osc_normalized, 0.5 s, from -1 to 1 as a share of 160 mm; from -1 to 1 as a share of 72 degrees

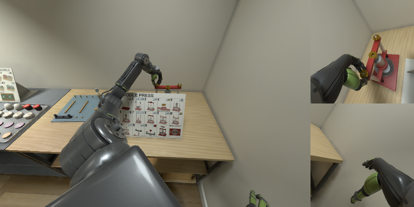R 367 -133 72, 58 0 -81, 81 -1 58, 96, tips 15 -12 123, 21 106 124, 4 106 125, -13 107 122, -28 104 102. L 487 571 240, -1 0 -100, -99 -12 1, 21, tips 16 -30 123, 23 -67 125, 6 -66 125, -10 -40 63, -21 -39 57. Base. Head 51 43. Camera 73 68 647, 46 57 -68, 78 -63 0

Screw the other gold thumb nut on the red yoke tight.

[0.006, -0.002, -0.003, 0.000, 0.000, 0.000, -1.00, 0.000, 0.000, 0.000, 0.000, 0.000, 0.000, 0.000, 0.000, 0.000, 0.000, 0.000, 0.000, 0.000, 0.000, 0.000, 0.012, 0.001, -0.002, 0.000, -0.005, -0.395, 0.49, 0.009, 0.061, 0.015, 0.004, -0.048, 0.010, -0.001, -0.036, 0.010, 0.001, 0.001, 0.011, -0.004, 0.000, 0.009, 0.000, 0.000, 0.000, 0.000, 0.000]
